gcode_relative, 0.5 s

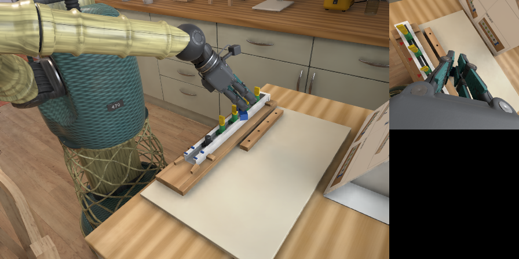R 598 237 169, 32 54 -78, 86 -51 0, 11. Base. Camera 1089 -270 587, -67 45 -59, 60 79 -8

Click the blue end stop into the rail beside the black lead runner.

G91 G1 X-11.1 Y-75.1 Z4.9 A-0.1 B0.1 C20.0 S0.0
